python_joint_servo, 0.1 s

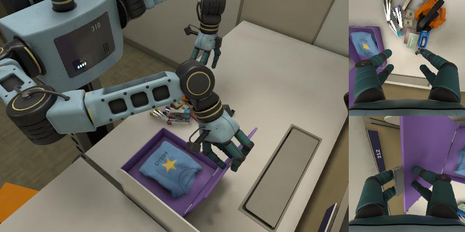R joints 100 14 -88 66 -110 78 54, 665 -50 1056, 56 0 -83, -83 1 -56, 16, tips 19 -14 126, 19 18 128, -19 18 128, -19 -14 127. L joints 112 76 -99 125 -76 88 140, 390 255 997, 6 -14 -99, 0 99 -14, 59, tips 18 37 131, 19 -38 131, -19 -38 131, -19 38 131. Torso joints 655. Base. Camera 736 -360 1563, -39 51 -77, 79 61 0
right.servo_j([1.750, 0.242, -1.532, 1.156, -1.918, 1.357, 0.951])
right.gripper.move(0.016)
right.move_thumb(0.019, -0.014, 0.126)
right.move_index(0.019, 0.018, 0.128)
right.move_middle(-0.019, 0.018, 0.128)
right.move_ring(-0.019, -0.014, 0.127)
left.servo_j([1.953, 1.330, -1.730, 2.189, -1.328, 1.544, 2.436])
left.gripper.move(0.059)
left.move_thumb(0.018, 0.037, 0.131)
left.move_index(0.019, -0.038, 0.131)
left.move_middle(-0.019, -0.038, 0.131)
left.move_ring(-0.019, 0.038, 0.131)
torso.move(0.655)
base.move(0.000, 0.000, 0.000)

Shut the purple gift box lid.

right.servo_j([1.775, 0.311, -1.525, 1.321, -1.929, 1.400, 1.038])
right.gripper.move(0.000)
right.move_thumb(0.019, -0.009, 0.125)
right.move_index(0.019, -0.004, 0.119)
right.move_middle(-0.019, -0.004, 0.119)
right.move_ring(-0.019, 0.002, 0.121)
left.servo_j([1.952, 1.327, -1.731, 2.186, -1.329, 1.544, 2.435])
left.gripper.move(0.060)
left.move_thumb(0.018, 0.038, 0.131)
